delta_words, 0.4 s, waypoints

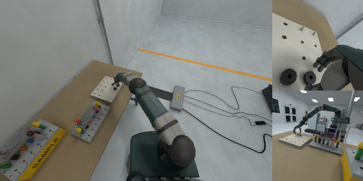R -203 837 699, 0 100 0, -48 0 87, 44, tips 15 18 124, 24 76 125, 6 76 125. Base. Head 0 54. Camera 898, 0 81 59, 100 0 0

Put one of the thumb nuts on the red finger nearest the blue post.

R down 17 tipaway 0 open 1t500500500i500500500m500500500 B500500500
